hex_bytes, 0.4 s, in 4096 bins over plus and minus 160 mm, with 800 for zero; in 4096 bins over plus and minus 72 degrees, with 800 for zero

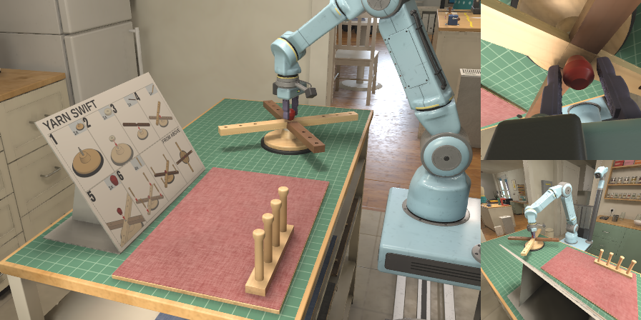R 130 451 1366, 0 100 0, 60 0 80, 37. Base. Camera 551, -1 40 92, 100 2 0

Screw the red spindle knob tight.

7588458008028062CB7DC800800800
